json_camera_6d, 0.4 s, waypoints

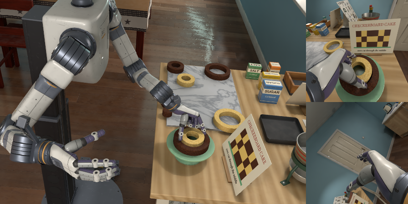R -116 114 833, 94 -28 21, 34 57 -75, 96, tips 15 -12 123, 21 106 124, 4 106 125, -13 107 122, -28 104 102. L 163 134 1383, 14 98 14, -93 18 -33, 67, tips 15 9 124, 15 -101 125, 6 -45 63, -10 -43 56, -22 -41 51. Base. Camera 1874, 8 -80 -60
{"right": {"position": [-0.116, 0.114, 0.833], "rotation": [-0.090, -0.772, -0.629, 0.336, 0.572, -0.749], "gripper": 0.096, "thumb": [0.015, -0.012, 0.123], "index": [0.021, 0.106, 0.124], "middle": [0.004, 0.106, 0.125], "ring": [-0.013, 0.107, 0.122], "little": [-0.028, 0.104, 0.102]}, "left": {"position": [0.163, 0.134, 1.383], "rotation": [0.351, 0.081, -0.933, -0.926, 0.180, -0.333], "gripper": 0.067, "thumb": [0.015, 0.009, 0.124], "index": [0.015, -0.101, 0.125], "middle": [0.006, -0.045, 0.063], "ring": [-0.010, -0.043, 0.056], "little": [-0.022, -0.041, 0.051]}, "base": [0.000, 0.000, 0.000]}

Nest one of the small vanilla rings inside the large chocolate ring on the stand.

{"right": {"position": [-0.116, 0.114, 0.833], "rotation": [-0.090, -0.772, -0.629, 0.336, 0.572, -0.749], "gripper": 0.096, "thumb": [0.015, -0.012, 0.123], "index": [0.021, 0.106, 0.124], "middle": [0.004, 0.106, 0.125], "ring": [-0.013, 0.107, 0.122], "little": [-0.028, 0.104, 0.102]}, "left": {"position": [0.163, 0.119, 1.374], "rotation": [0.358, 0.080, -0.930, -0.922, 0.186, -0.339], "gripper": 0.066, "thumb": [0.015, 0.006, 0.124], "index": [0.015, -0.096, 0.126], "middle": [0.006, -0.043, 0.075], "ring": [-0.010, -0.040, 0.066], "little": [-0.021, -0.039, 0.060]}, "base": [0.000, 0.000, 0.000]}
